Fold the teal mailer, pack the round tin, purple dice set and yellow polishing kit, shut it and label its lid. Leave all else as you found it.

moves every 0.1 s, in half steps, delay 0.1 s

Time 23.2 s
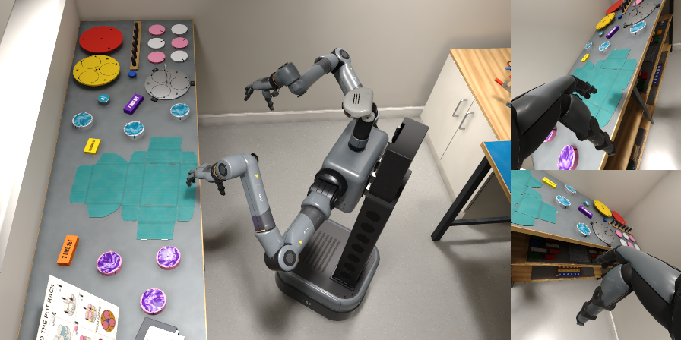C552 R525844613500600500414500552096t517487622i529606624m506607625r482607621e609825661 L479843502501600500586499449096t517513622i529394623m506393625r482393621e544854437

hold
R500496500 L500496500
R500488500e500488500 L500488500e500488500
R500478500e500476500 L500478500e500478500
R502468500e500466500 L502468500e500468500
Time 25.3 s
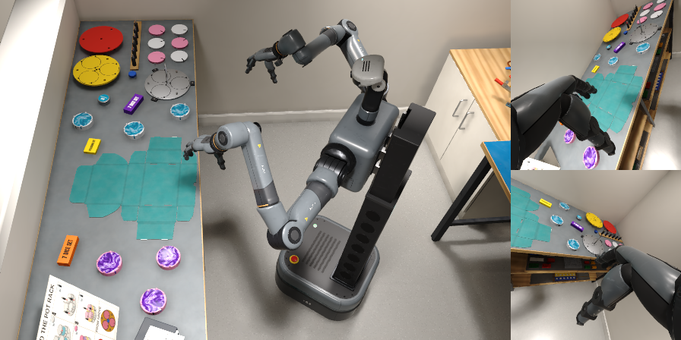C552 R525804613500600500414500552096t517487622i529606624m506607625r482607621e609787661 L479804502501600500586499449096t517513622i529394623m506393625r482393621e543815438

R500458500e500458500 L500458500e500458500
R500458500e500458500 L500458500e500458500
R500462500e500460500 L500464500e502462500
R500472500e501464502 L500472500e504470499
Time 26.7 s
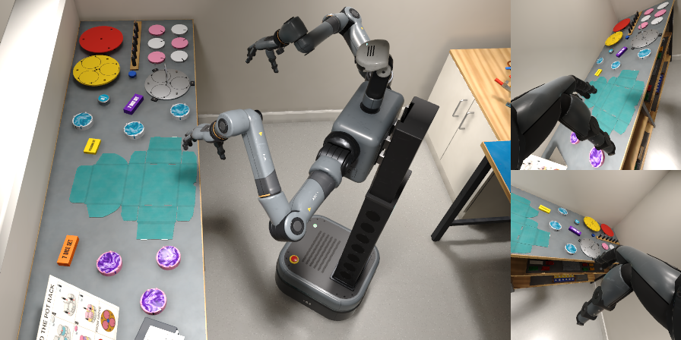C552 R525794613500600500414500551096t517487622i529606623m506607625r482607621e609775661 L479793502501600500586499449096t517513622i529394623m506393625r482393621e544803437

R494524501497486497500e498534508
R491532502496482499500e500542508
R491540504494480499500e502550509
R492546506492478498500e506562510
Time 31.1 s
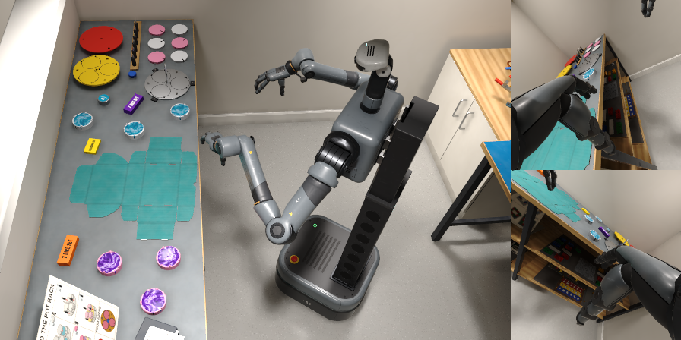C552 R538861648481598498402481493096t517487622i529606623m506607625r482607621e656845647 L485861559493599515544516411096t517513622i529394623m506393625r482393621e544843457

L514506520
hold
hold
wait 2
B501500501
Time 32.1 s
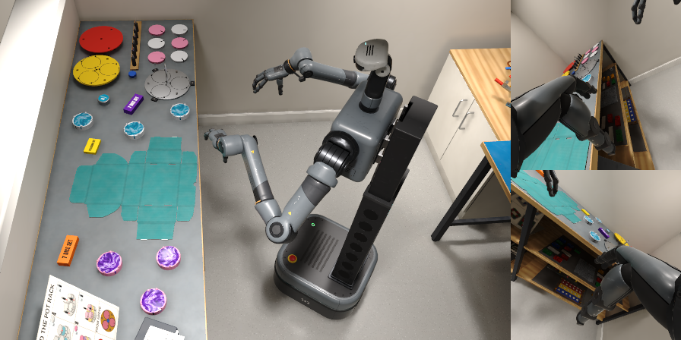C552 R534860648480598498402480492096t517487622i529606623m506607625r482607621e651845650 L485862562491598517542519411096t517513622i529394623m506393625r482393621e542845460

B556502533
R496502499 B558502534
L503498497 B555502532
B547501526
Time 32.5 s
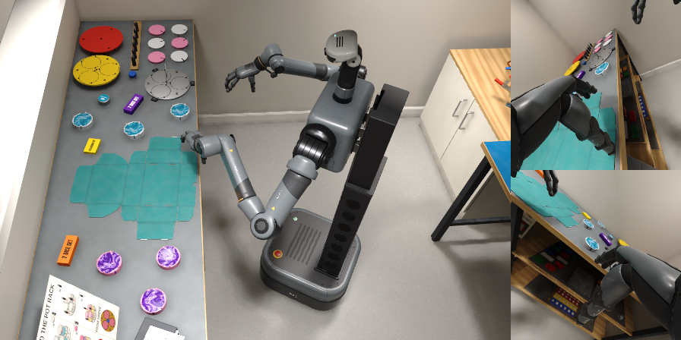C552 R501862650481598496403481482096t517487622i529606623m506607625r482607621e618845663 L461863560490598516550519416096t517513622i529394623m506393625r482393621e530845463

B535501519
B521500512
R508496500 L508496500 B507500506
B498500511
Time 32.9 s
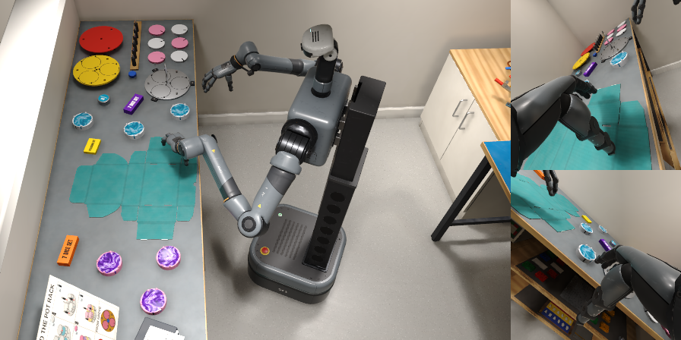C552 R479862650482598495405482476096t517487622i529606623m506607625r482607621e596845670 L445863557490598515556518419096t517513622i529394623m506393625r482393621e520845464

B494500525
R500498498 L500498498 B492500543
R495500495 B490500557
L497502495 B488500566
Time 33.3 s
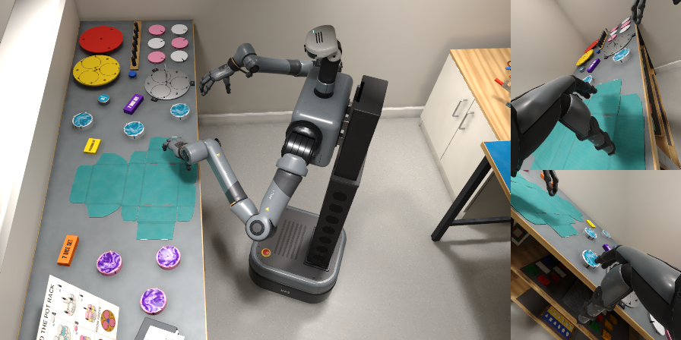C552 R476861642482598494407481470096t517487622i529606623m506607625r482607621e591845669 L449863547488598514561519423096t517513622i529394623m506393625r482393621e529845460

B487499570
B487499572
R502498500500498500500 B488499571
L500500500 B489499565
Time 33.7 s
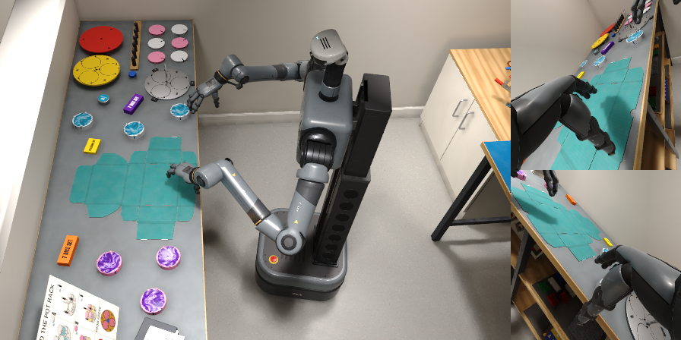C552 R466861615483598490415481451096t517487622i529606623m506607625r482607621e573845666 L459863517485598512575519437096t517513622i529394623m506393625r482393621e555845448

R498502501500500500500 B490500557
B491500545
R501500502 B494500531
L499500504 B497500516
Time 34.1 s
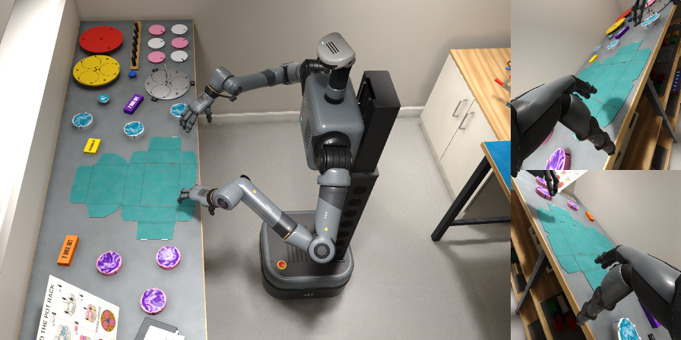C552 R462861592486598488425481437096t517487622i529606623m506607625r482607621e558845661 L472863493483598509585519451096t517513622i529394623m506393625r482393621e579845443

R499502504 L497500505
R497502503
L498500501
hold
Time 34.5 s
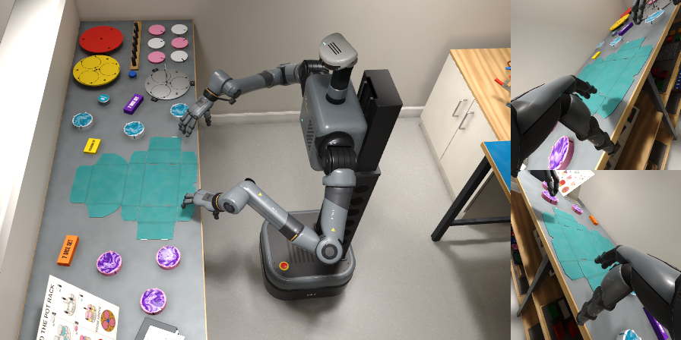C552 R461862588486598487427481435096t517487622i529606623m506607625r482607621e556845660 L474863490483598509587519454096t517513622i529394623m506393625r482393621e583846443

hold
hold
hold
Lt501500500i500499500
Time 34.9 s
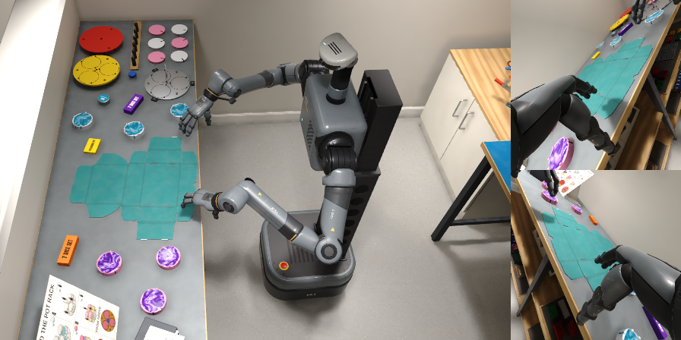C552 R461861589486598487427481435096t517487622i529606623m506607625r482607621e556845660 L474863491483598509586519453096t517513622i529394623m506393625r482393621e582846443

Lt520488503i501493497m500496500r500499500
Lt550459496i502480489m500486497r499492497
Lt558429478i503472482m500467488r498484493
Lt533413459i504469474m500468485r497471483
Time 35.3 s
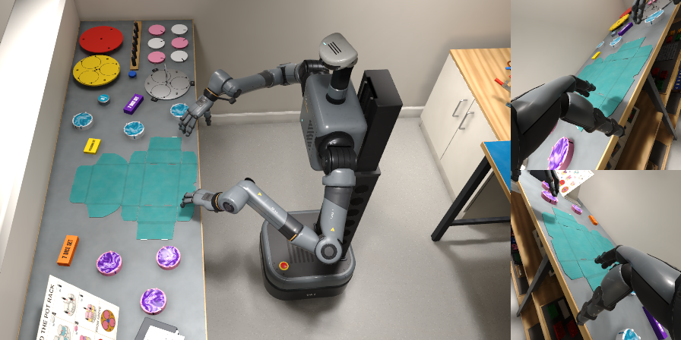C552 R462861589486598487427481435096t517487622i529606623m506607625r482607621e556845660 L474863491483598509586519454090t555489623i530382618m506383623r482388619e582846443

Lt496424457i502481482m500474483
Lt480454473m500487489
Lm500491492r499492492
Lt489493497m500496496r499493493
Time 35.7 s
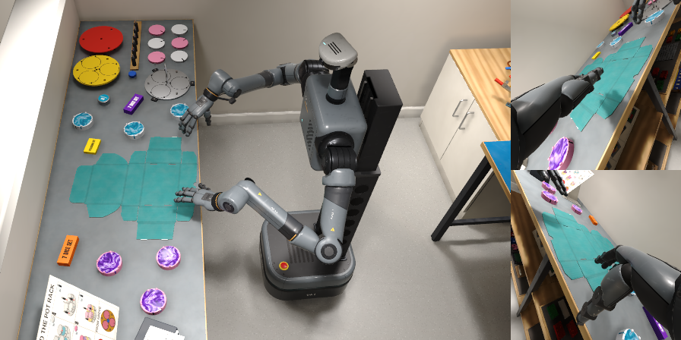C552 R462861589486598487427481435096t517487622i529606623m506607625r482607621e556845660 L474863491483598509587519454030t567402576i533361601m506350605r479362604e582846443

Rt501500500i500501500 Lt493496498
Rt520512503i501507497m500504500r500501500
Rt550541496i502520489m500514497r499509497
Rt558571478i503528482m500527491r498516493
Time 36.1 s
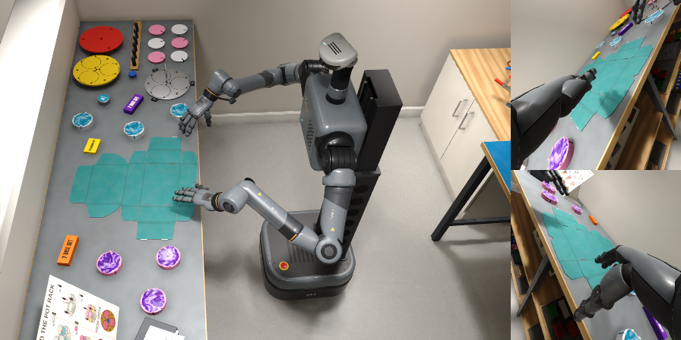C552 R462861589486598487427481435096t530493624i529609622m506610625r482608621e556845660 L474863491483598509587519454026t558397574i533361601m506347602r478355597e582846443

Rt533587459i504531474m500536482r497527484
Rt496576457i502520482r497528479
Rt480546473m500513489r498519484
Rm500507492
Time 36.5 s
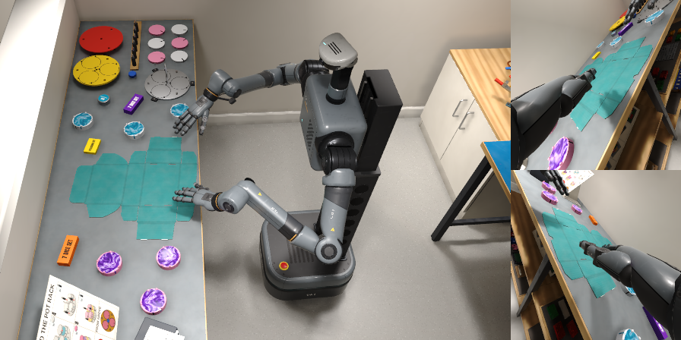C552 R462861589486598487427481435037t575590581i533639601m506647608r479639602e556845660 L474863491483598509587519454026t558397574i533361601m506347602r478355597e582845443

Rt489507497i500503496r500503497
R493506494500502500500t493504498m500503497 L489506502500498500500
R463532473500508500500m500501499 L451528507500494500500
R434556451500514500500 L411550512500490500500
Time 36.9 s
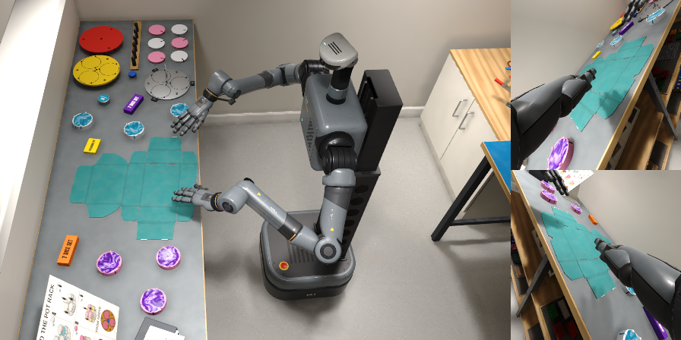C552 R460862588486598488426481436027t559603574i533640600m506652601r478644597e555845659 L472864491483598508587519455026t558397574i533361601m506347602r478355597e581846443

R423568443500516500500 L394564514502486500500
R431572446500516500500 L403566512502488500500
R459572465500510502500 L440568510500492502500
R485570484500504502500 L472568506
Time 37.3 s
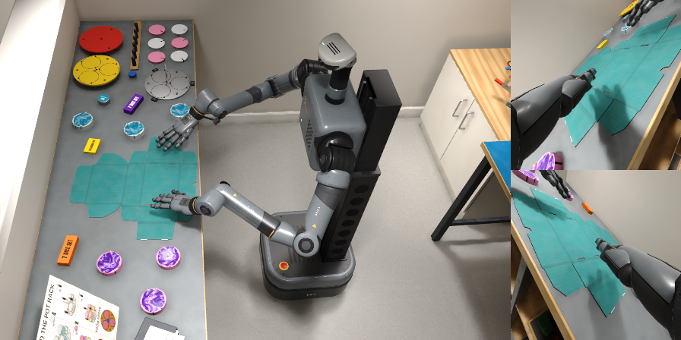C552 R445878577486598489419482444027t558603574i533640600m506652601r478644597e545852647 L451878494483598508591518462026t558397574i533361601m506347602r478355597e566850451

R497562495500502502500 L491566502500498502500
R498554500 L498560501
R498546500 L498550500
R500536500 L500536500
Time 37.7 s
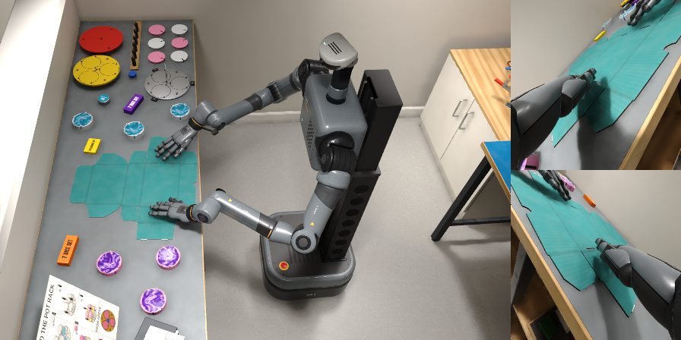C552 R444891576485598489418481445027t558603574i533640600m506652601r478644597e546855642 L450891494483598507591519463026t558397574i533361601m506347602r478355597e565853456

R502518500 L502518500
Rm500499502 L502514499i500498497
Ri500502498m500499502 Li500498497
Li500498497
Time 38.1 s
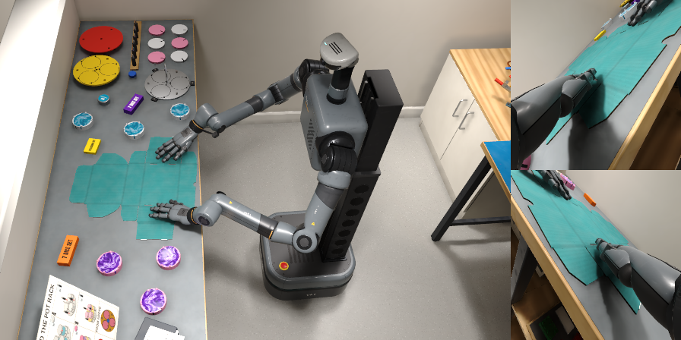C552 R444893576483598489419480446029t558603574i533642598m506654600r478644597e547856641 L449894494480598508591521463029t558397574i533358598m506346600r478355597e566854457

R504508501i500500499m500498503 L504508499i500498497m500502502r500503503
R515508508503494497500i500501498 L518508500499504496500i500499498m500503503
R527506515503490497500i500500498r500499501 L534508502499510496500i500498497r500502501
R540506522501486496500i500500499m500498503 L551508502497514495500i500499497m500503504r500500499
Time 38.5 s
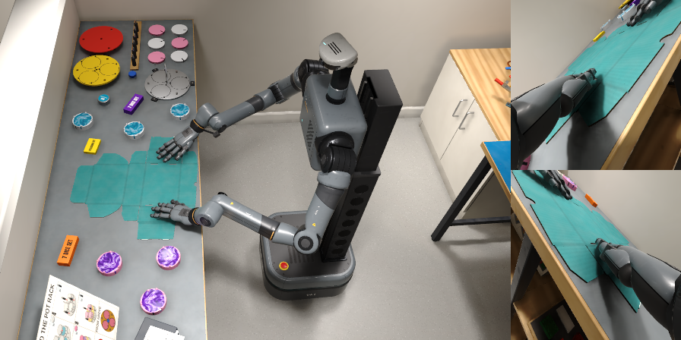C552 R447893577483598488421479443030t558603574i533643596m506656599r478645596e550856644 L453894494480598509589522461029t558397574i533357597m506346600r478356597e569854455

R547506526501486496500i500500498r500499502 L559506502497516495500i500499496
R551506527503488497500i500499499m500497503 L562506507499512496500i500499496m500504505
R550506522503492497500i500501497m500496504 L561506511499508496500i500498496
R545506517i500501497m500495505 L555506511i500501500
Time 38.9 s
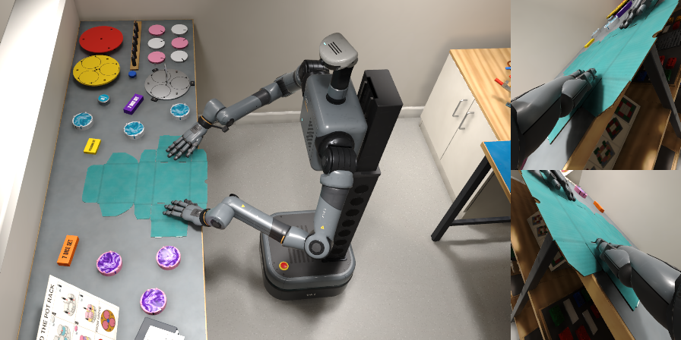C552 R457893582483598487426479437029t558603574i533643597m506654600r478645597e557853652 L465894495481598509586521453030t558397574i534356593m506345599r478355596e579853451

R538508511i500502494m500495505r500499500 L545506511i500500502m500505506r500501501
R523508508i500502495m500497503r500501498 L527506507i500501503
Ri500501497m500496504r500501499 Li500502503m500506506r500501502
R501510502503498495500i500498503m500497502r500501498 Li500502502
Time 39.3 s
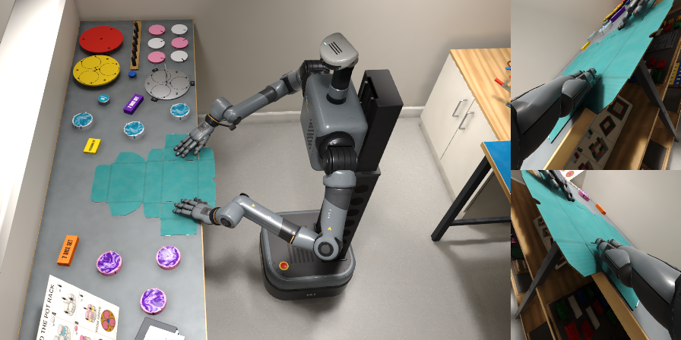C552 R462893583483598486426478436029t558603574i534644593m506653602r478643599e562852654 L471894497481598510586521453030t558397574i534356595m506345599r478356596e584853450

Rm500496503 Lm500507507
Ri500498504m500497501r500501498
R508510502i500500501m500497502r500500499 L508506500i500501501m500506507
R525508508i500500501m500498500 L530508505i500501502m500507507
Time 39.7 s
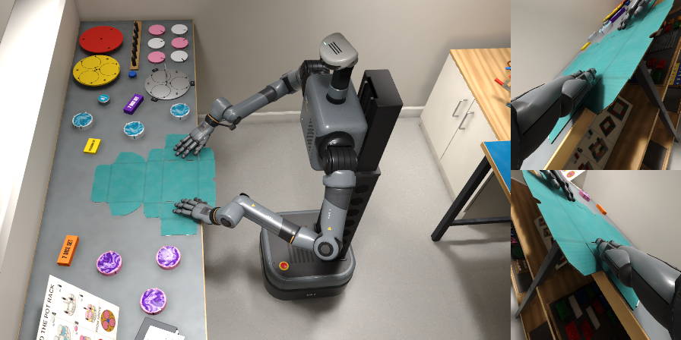C552 R462893584484598486426479436029t558603574i533643596m506655599r478645596e562852655 L471894497481598510586521453029t558397574i533357596m506346600r478356597e584853450

R544506515i500499501m500497501r500499501 L553508513m500507508
R555504517i500499500r500501500 L566508516
R552504515i500500499m500496503 L562508515r500501501
R529504509i500498502m500496504r500498502 L537508509498502493500m500507508
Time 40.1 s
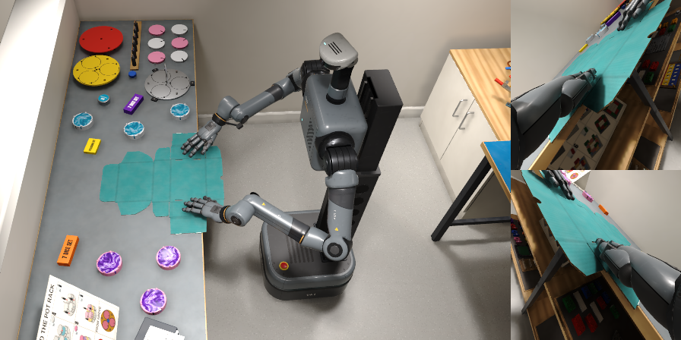C552 R472894587484598487426479436029t558603574i533644594m506654597r478646595e571850658 L483894500480598510586522453029t558397574i533357596m506346600r478356597e595853450

Rm500496505r500499501 Lm500507508
Rm500496505r500498502 Li500501501
Ri500498503m500496506 Lm500508508
R498496501501500496500 L502502500m500508508
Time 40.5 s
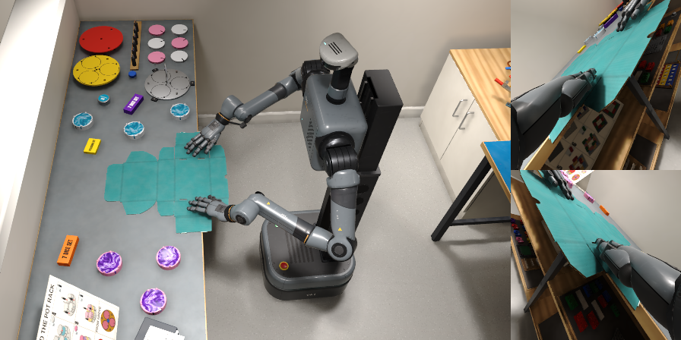C552 R473893587484598487426479436028t558603574i533643596m506653599r478645596e572850659 L484894500481598510585522453029t558397574i533357597m506346601r478356597e596853450

R486456509498502491500 L500478500i500500499m500508508r500500499
R474416514491506486500i500499501m500496505 L503458505499500496500i500500499
R468410513474512473500i500501499m500499502e457474516 L521466526501498502500r500499499
R469424511458518459500m500501500e458484504 L540488547503496505500m500495496
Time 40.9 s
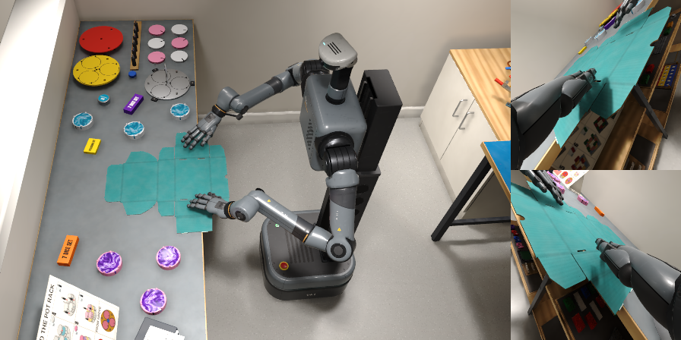C552 R469882589491598481423481439026t558603574i533641598m506649604r478644597e568846662 L485888501482598510586521453025t558397574i533358596m506354608r478356597e595852449

R469434511450520453500m500503498e460492497 L552502558502496507500m500493493
R467440511446522450500i500500499m500503497 L555508563504494509500
R467444509446522450500 L554512564504494509500m500497497
R470444507446522450500 L553512562504494507500m500497496
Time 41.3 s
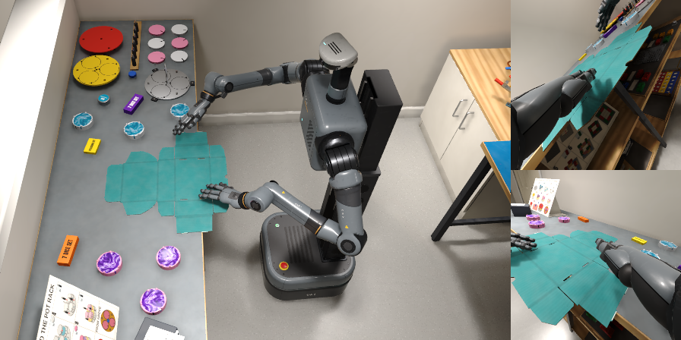C552 R462866590520578441408494460028t558603574i533642597m506652602r478644597e557845661 L497889516475596512586528458027t558397574i533358596m506349604r478356597e610858461

R470446507446522450500 L549514555504496507500m500497496
R465452508447522448500 L539518544503496505500m500500499
R456468510451522445500 L521530524501498502500
R446482510456522444500 L506536508
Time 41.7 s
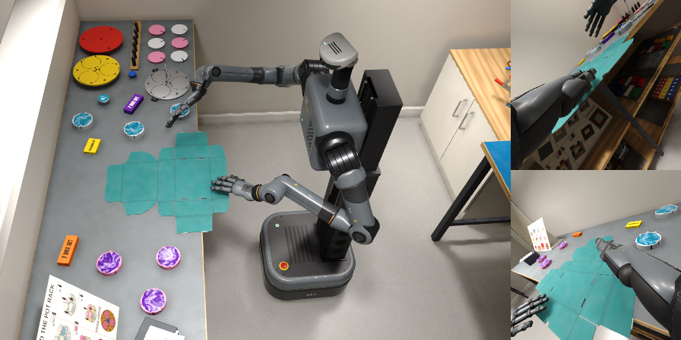C552 R456855590531543415405515473028t558603574i533642596m506653601r478644597e553846657 L505891525471595513586532461028t558397574i533358596m506347601r478356597e619859471

R438492510457522440500 L500524500
R436496509459520441500 L500510498
R438498510459520441500 L502512500m500501501
R440498510459522441500 L502520500m500501502
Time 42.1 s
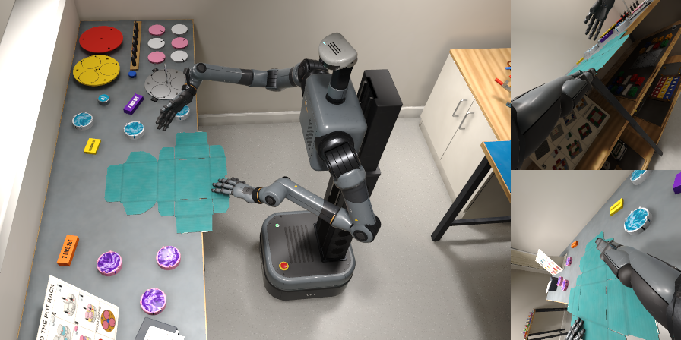C552 R443851592526500404415548477028t558603574i533642596m506653601r478644597e543847651 L505896525470594513586533461029t558397574i533357596m506347600r478356597e621859473

R440496510459522439500 L500522500
R440494508459520439500 L499522498
R441494506459520439500 L500522500r500501501
R445498499464520446500 L500522500m500501501
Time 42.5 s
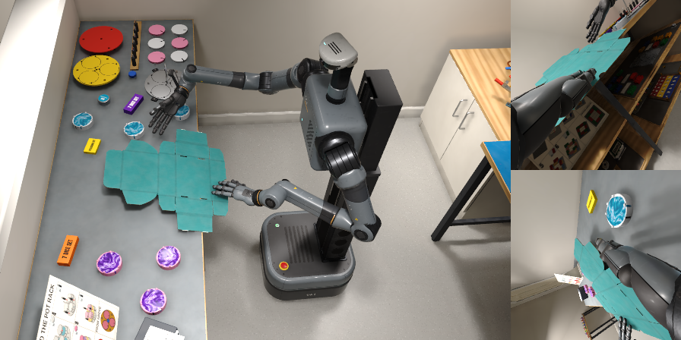C552 R429849594502462408440574468028t558603574i533642596m506653601r478644597e536846646 L505900525470594513586533461029t558397574i533357596m506346601r478355596e621859474

R461512472479512468500 L500512500
R476524445 Lr500501501
R479524431
R480516427
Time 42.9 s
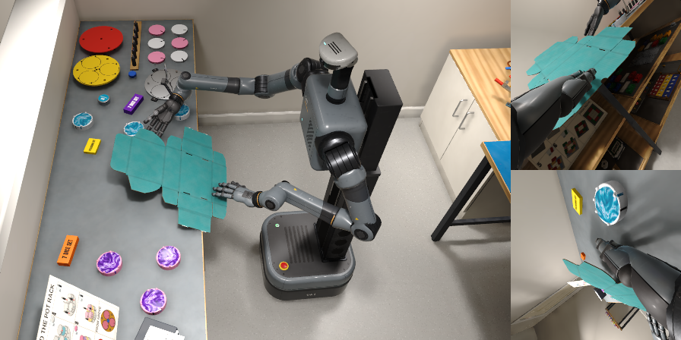C552 R420852587487451414453579462028t558603574i533642596m506653601r478644597e531847639 L505903525470594513586533461028t558397574i533357596m506347602r478356597e622859474

R481508425
R481502434
R489500460
hold
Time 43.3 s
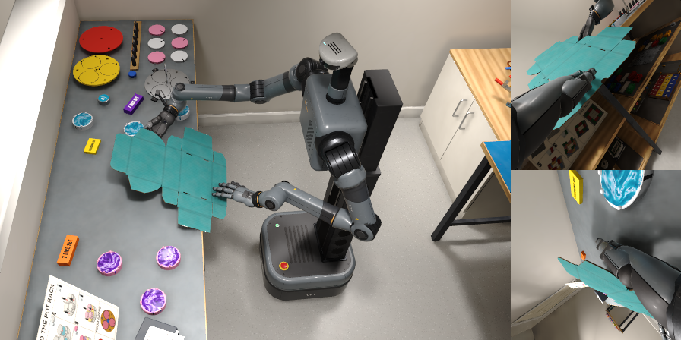C552 R416853572487451414453579462028t558603574i533642596m506653601r478644597e525847630 L505903525470594513586533461028t558397574i533357596m506347602r478356597e622859474

hold
Lr500501501
R500500500
hold
L500488500r500501502
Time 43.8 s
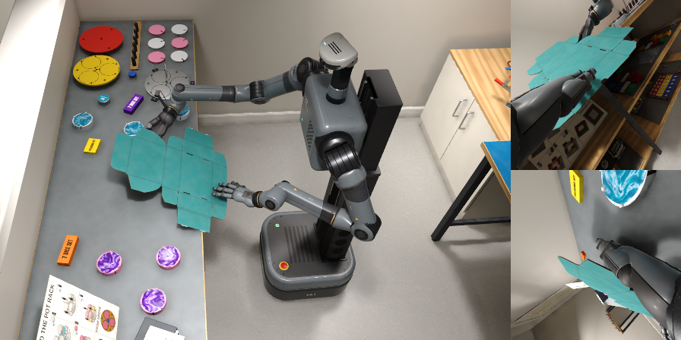C552 R416853572487451414453580462028t558603574i533642596m506653601r478644597e526847631 L505902525470594513586533461028t558397574i533357596m506347602r478356597e622859474

L500466500
L498452501r500500501
L494448501r500499499
L473456502500498500500
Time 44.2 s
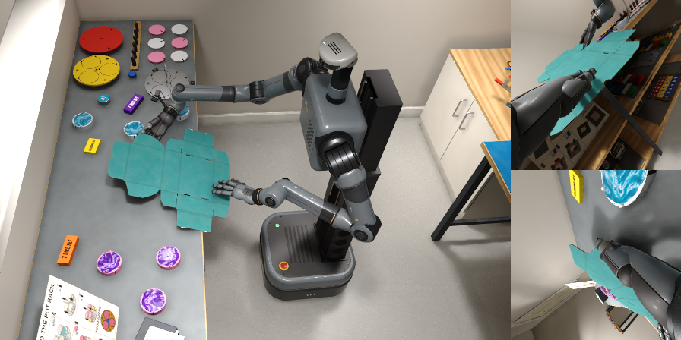C552 R416853572487451414453580462028t558603574i533642596m506653601r478644597e526847631 L505896525470595513586533461028t558397574i533357596m506347602r478357599e621859473

L446468501r500498497
L425476503499496498500r500498498
L417480503
L423486502500496498500r500498498
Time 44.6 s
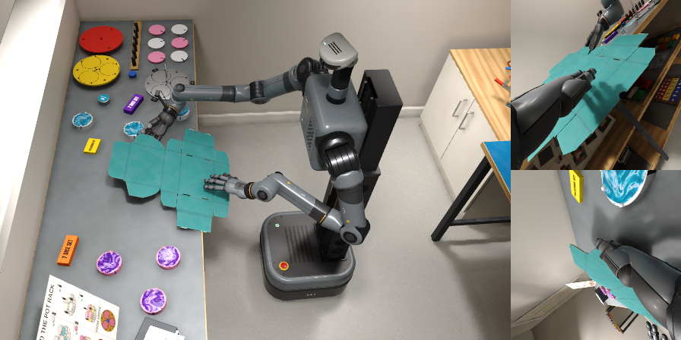C552 R416853572487451414453580462028t558603574i533642596m506653601r478644597e526847631 L495889526471595512587532462028t558397574i533357596m506347602r478356598e610863473

L440496502r500499498
L463514501
L486530499
L499540498r500499498
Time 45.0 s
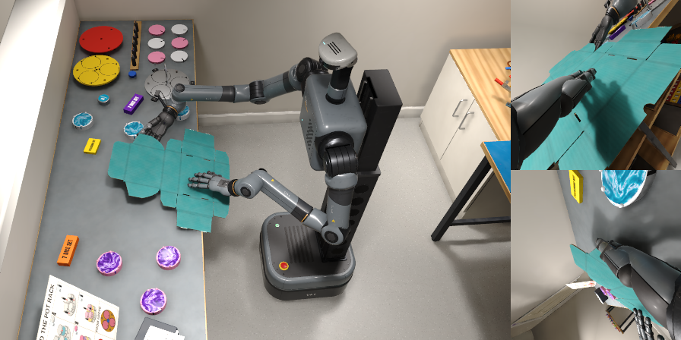C552 R416853572487451414453580462028t558603574i533642596m506653601r478644597e526847631 L482889526472595512588530464028t558397574i533357596m506347602r478356598e596866474

L502544499r500500499
Rt499500500 L502548500r500504504
L502552500r500501500
R518494494502492509500t499501500 L504546499i500499500r500501500
